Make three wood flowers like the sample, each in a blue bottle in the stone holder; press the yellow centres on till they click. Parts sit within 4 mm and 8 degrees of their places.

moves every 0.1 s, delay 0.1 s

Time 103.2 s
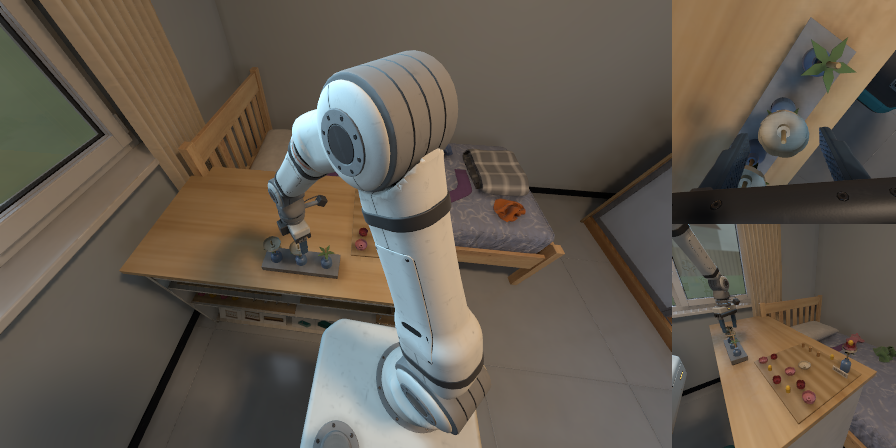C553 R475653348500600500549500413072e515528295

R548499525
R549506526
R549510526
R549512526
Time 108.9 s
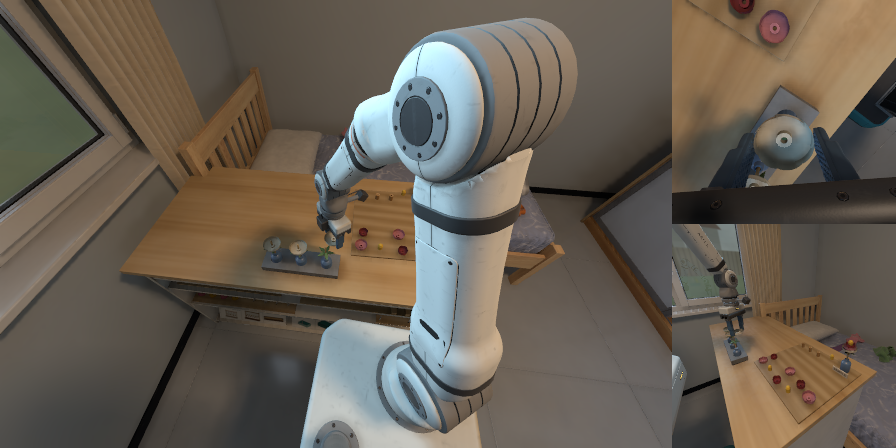C553 R499652347500600500549500413057e525524291

R490502494
R487504491
R487504491
R490505494
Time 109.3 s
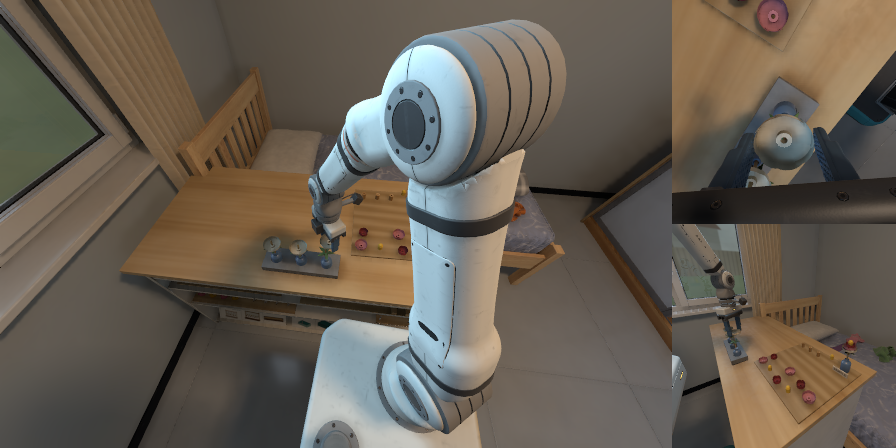C553 R495653344500600500549500413057e523524291

R494505496
R497505498
R499505499
R500505500
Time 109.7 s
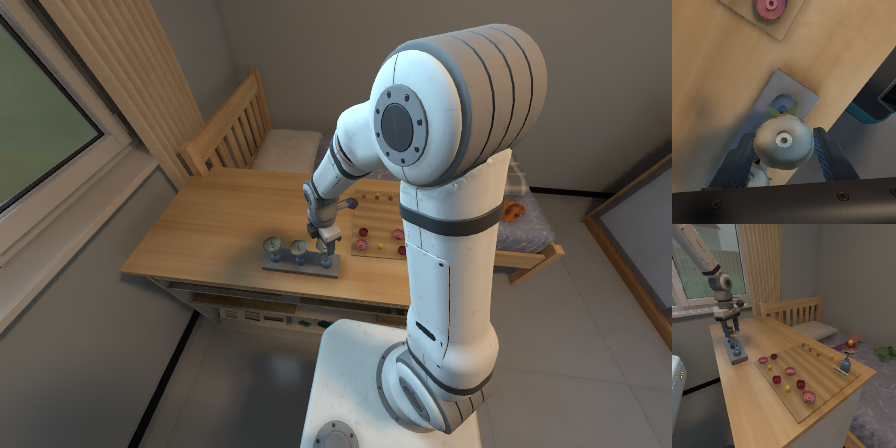C553 R493655343500600500549500413057e521525292

R500505501
hold
R500501500
hold
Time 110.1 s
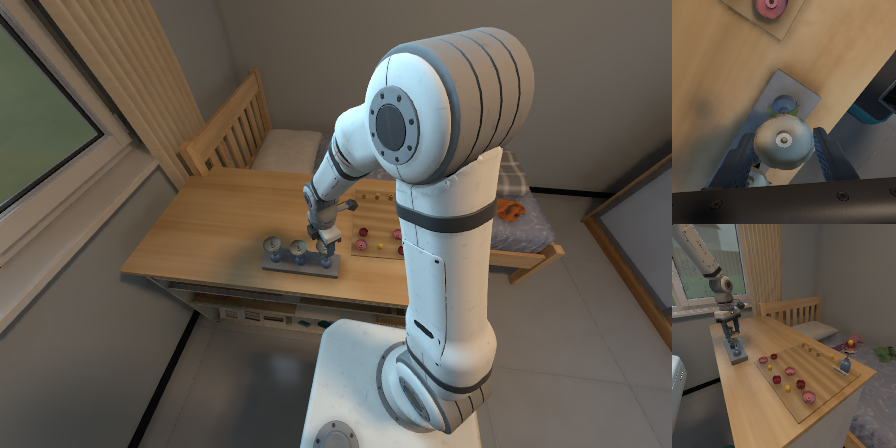C553 R493657343500600500549500413057e520525293

hold
R500511500
R500520500500499500511
R500516500
R500506500500500500500
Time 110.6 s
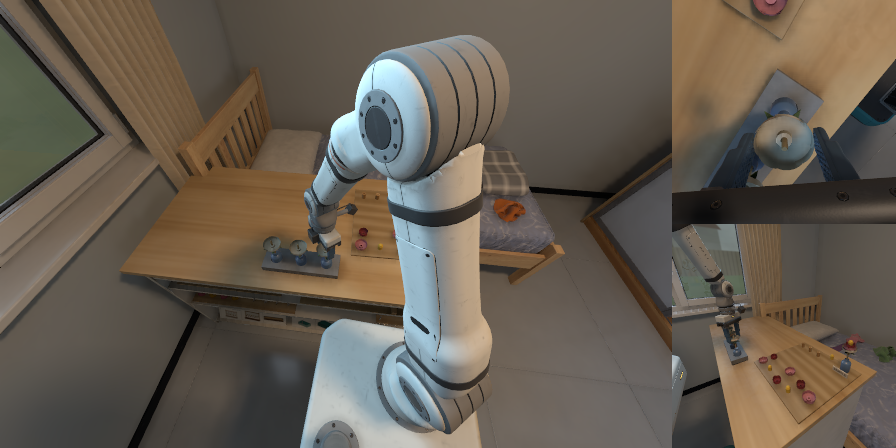C553 R493662343500600500550500413057e519527296

hold
R500500500
hold
hold
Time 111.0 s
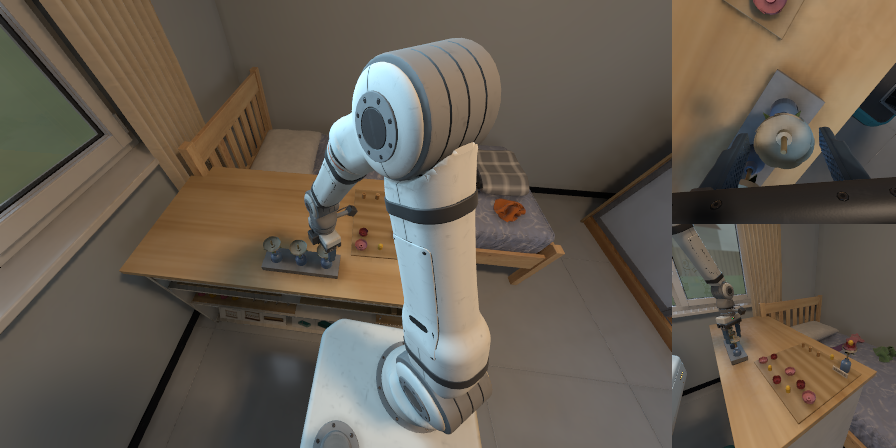C553 R493663343500600500550500413068e518528297

hold
hold
R500488500
R503477501500500500493
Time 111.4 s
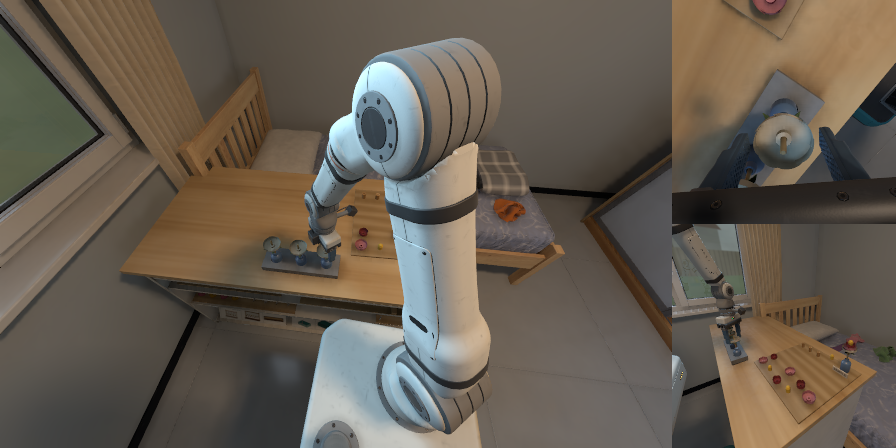C553 R493661342500600500550500413068e519527296

R515481509
R529494519
R536509525
R538519525
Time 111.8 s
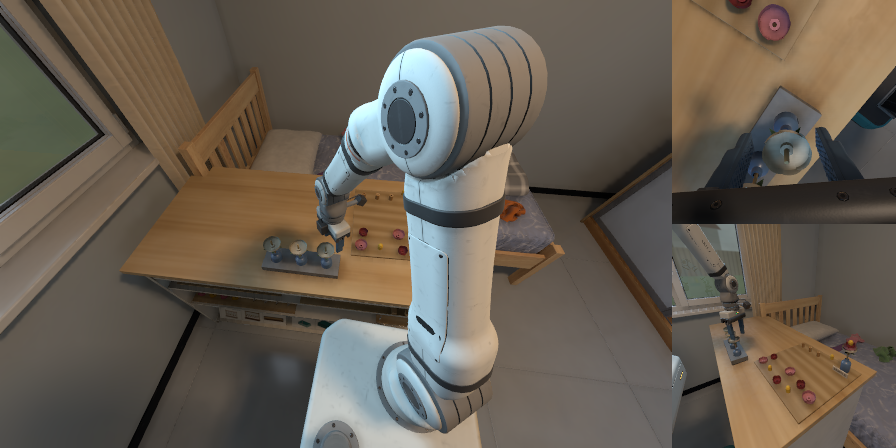C553 R503658349500600500550500413061e525526297

R537525523
R536529523
R534533522
R530534519
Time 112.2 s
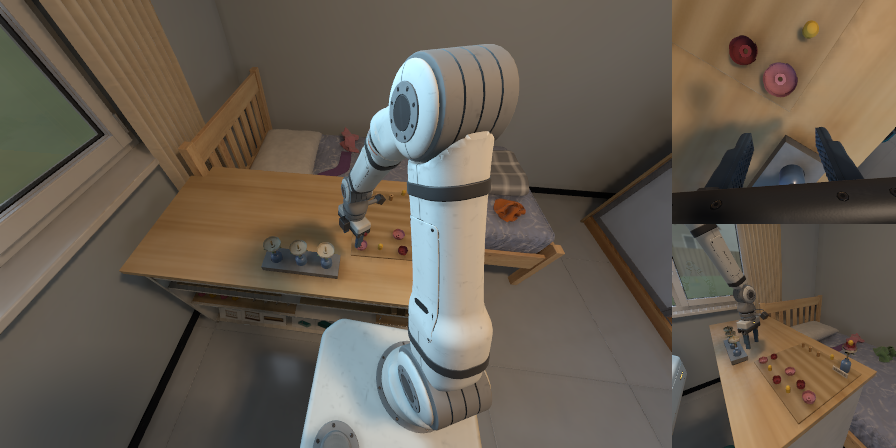C553 R518670359500600500550500413061e529533310

R521532514
R513527508
R506516503
hold
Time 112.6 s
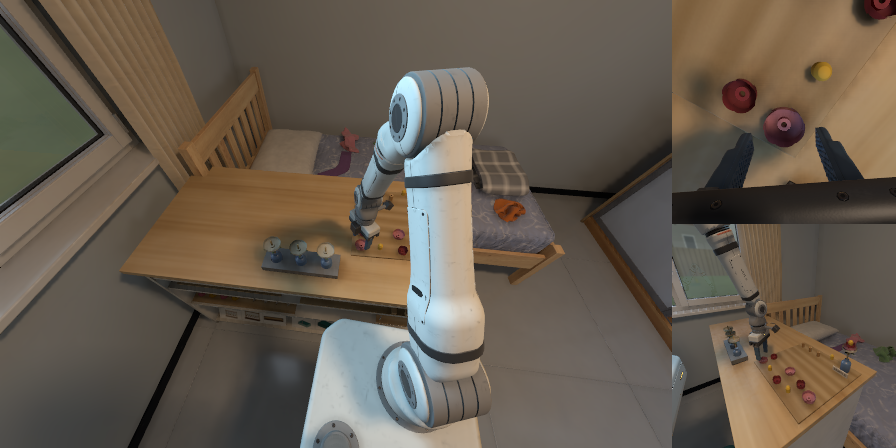C553 R525681363500600500550500413061e532540320

hold
hold
R499509500
R499517500500500500460
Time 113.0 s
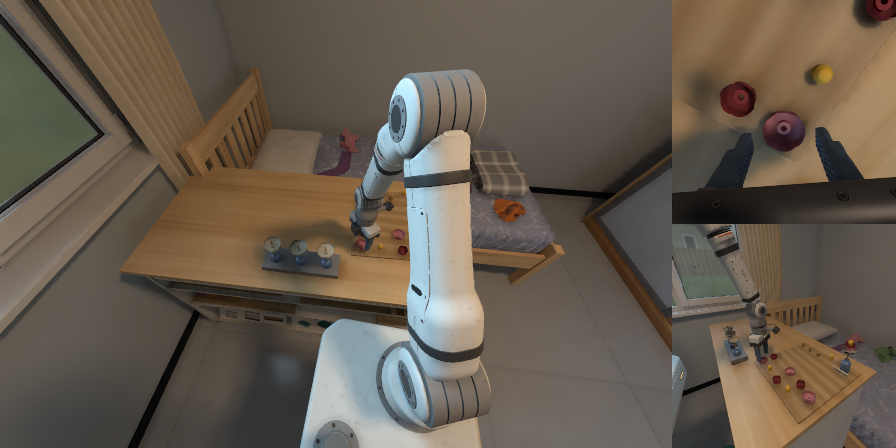C553 R525682363500600500550500413061e531541321

R500515500500500500460
R500507500500500500460
R500502499500500500460
R500500500500500500490
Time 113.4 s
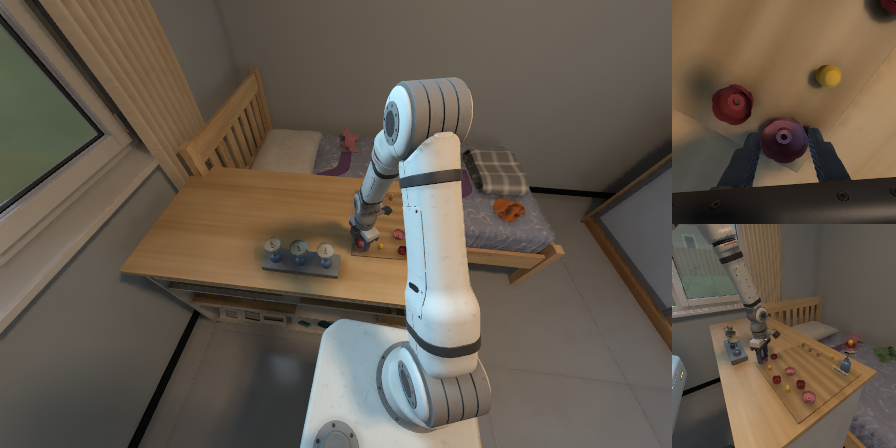C553 R525686363500600500550500413046e531544324

R500500500500500500490
R500500500500500500490
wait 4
R500487500
R499473499
R494460498
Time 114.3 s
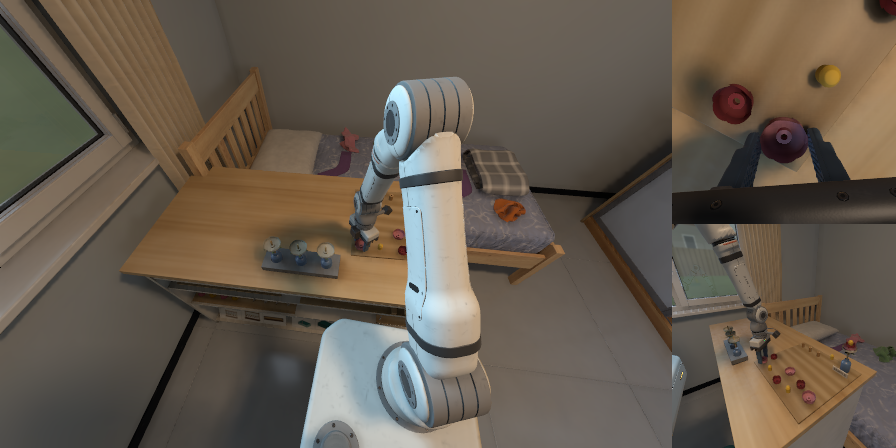C553 R525683363500600500550500413046e531540320

R487454498
R476455497
R466461495
R459468493
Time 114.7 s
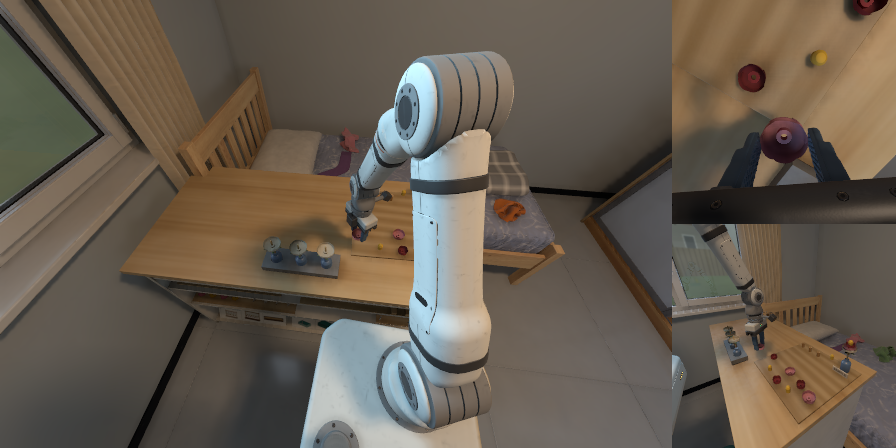C553 R519667362500600500550500413046e530532309

R455473492
R452478492
R450482493
R449486492
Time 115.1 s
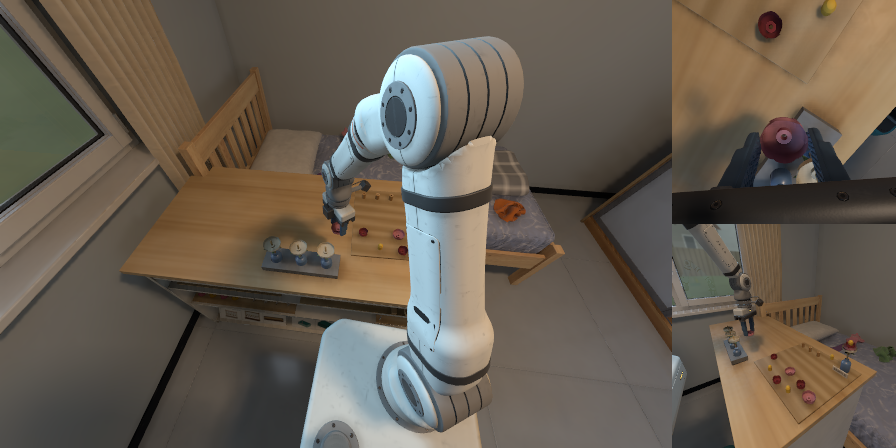C553 R498654359501600500550500413046e522528299

R449488491
R448491491
R448494492
R448497492
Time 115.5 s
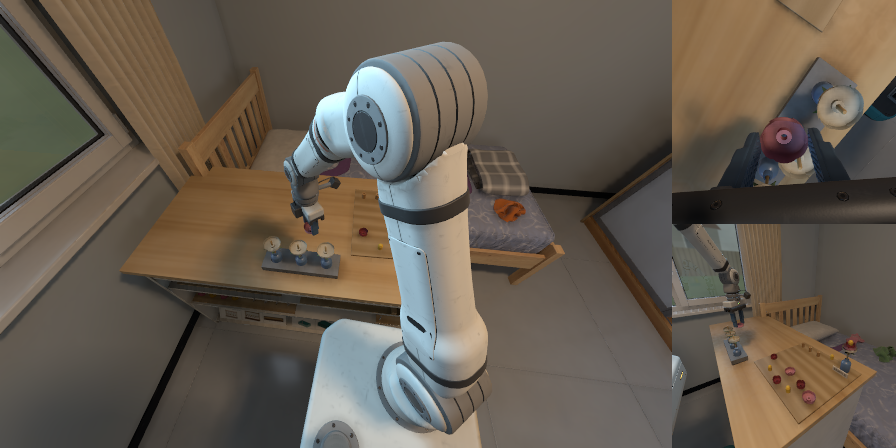C553 R476649356501600500550500413046e512530297

R449500492
R458505493
R470509495
R485506498
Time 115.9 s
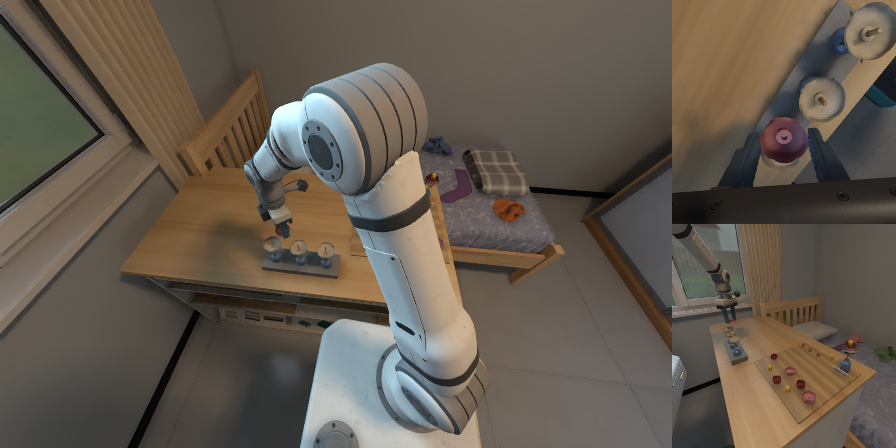C553 R457650353501600500550500413046e503534299

R495502499
hold
hold
R496501498
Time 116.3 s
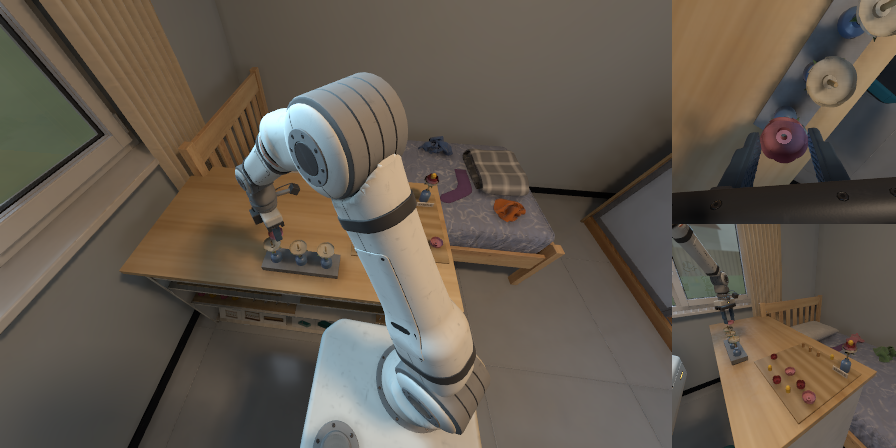C553 R454651353500600500550500413046e502535299

R492502495
R490503493
R490504493
R493504495
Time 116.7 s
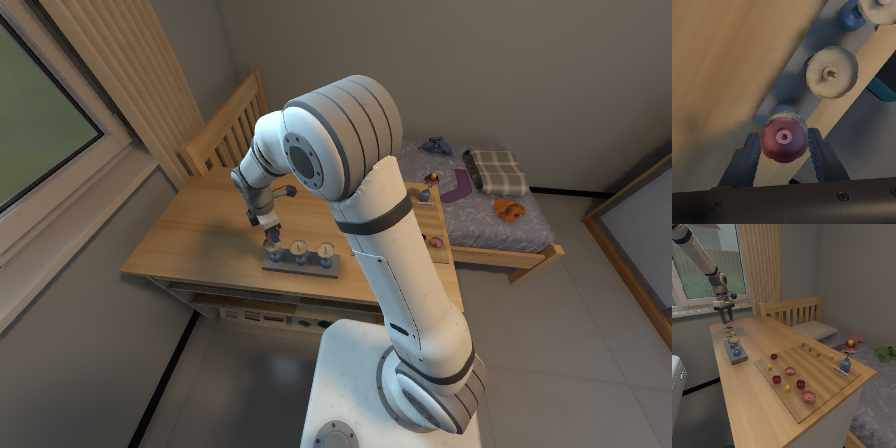C553 R451652351500600500550500413046e500536298

R495504497
R498505499
R499505500
R500505500
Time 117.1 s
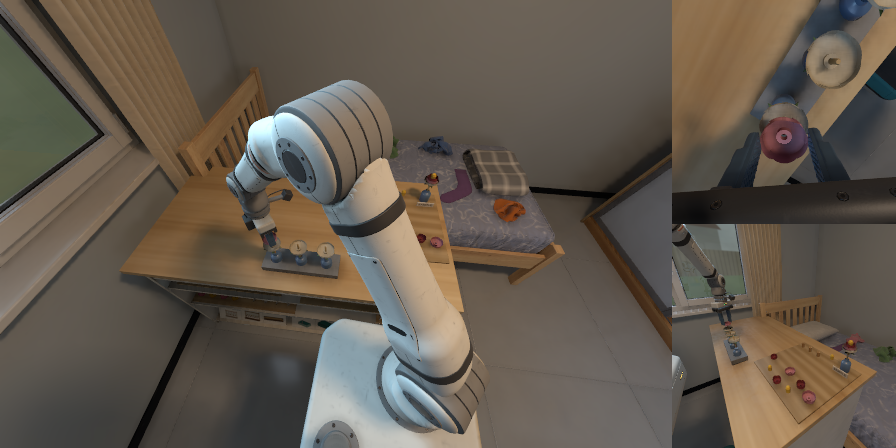C553 R449654350500600500550500413046e499537299

R500505500
hold
hold
hold
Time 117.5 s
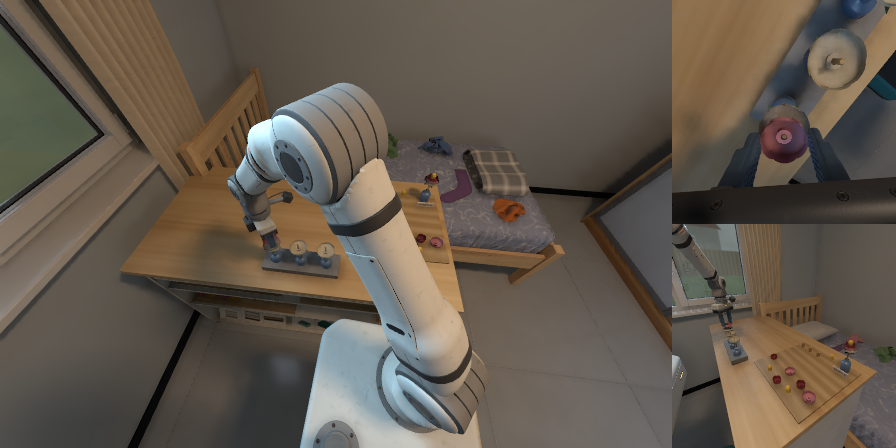C553 R449656350500600500550500413046e498537299

R500507499
R500514499500500500511
R500512500
R500505500
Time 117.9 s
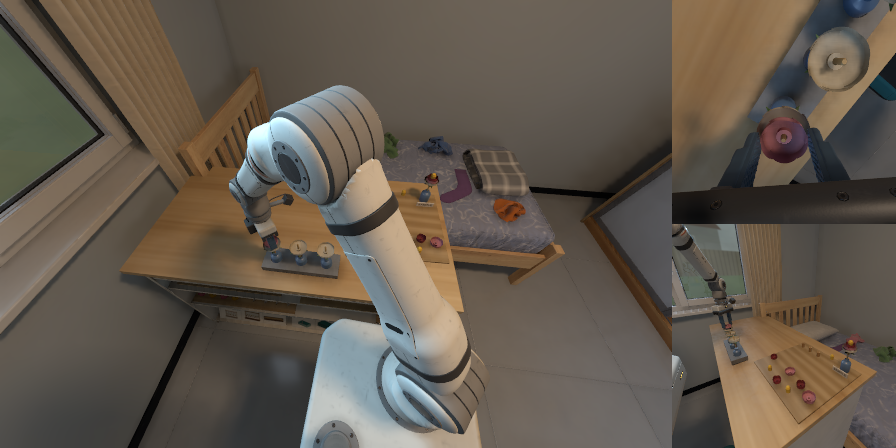C553 R449659349500600500550500413046e497539300

hold
hold
hold
hold
hold
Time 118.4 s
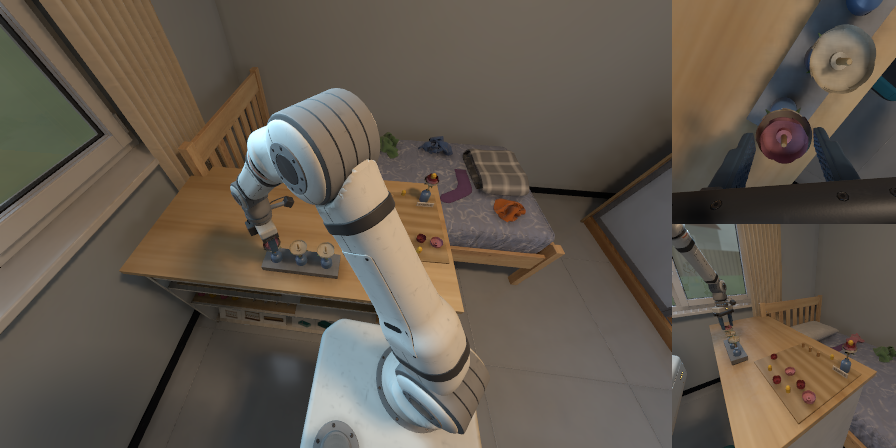C553 R449660349500600500550500413057e496539301

R502487501
R507476502500500500504
R523475505
R540483509
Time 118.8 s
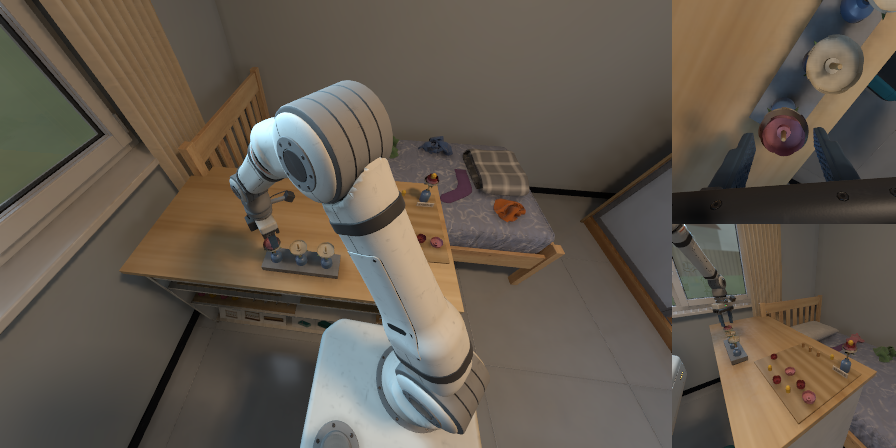C553 R453653350500600500550500413061e501535298

R550493513
R552500513
R552505512
R552508512
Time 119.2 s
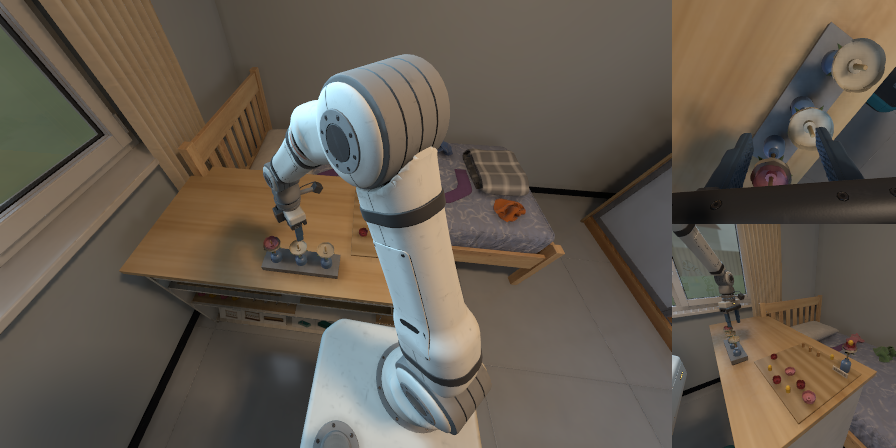C553 R475652355500600500550500413061e513530299

R552509513
R551511512
R551512512
R551513512
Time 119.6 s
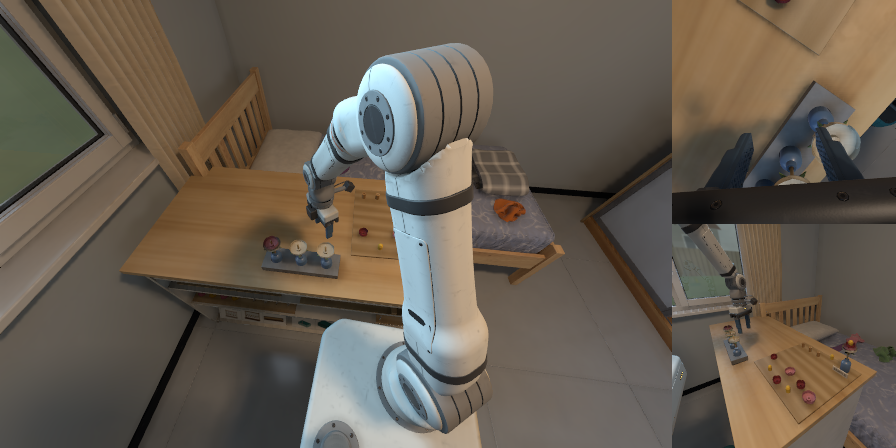C553 R497656360499600500550500413061e522530302

R551513512
R550514512
R550515512
R550516512
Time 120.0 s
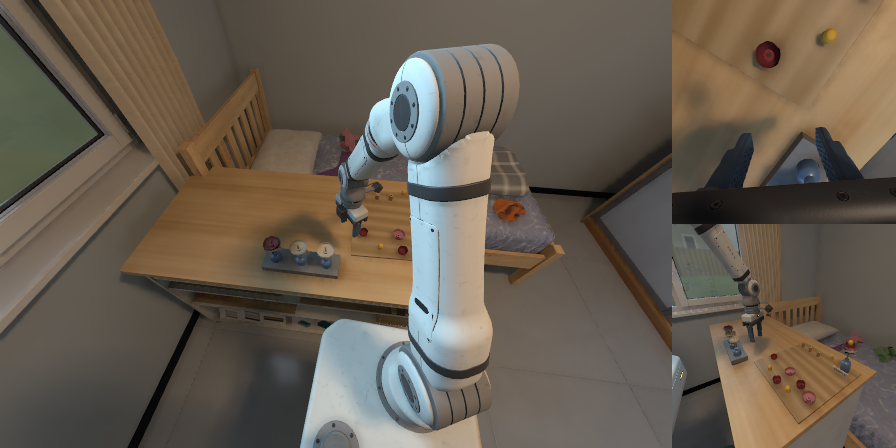C553 R518662365499600500550500413061e530531308

R550517512
R550517512
R550517511
R549518512
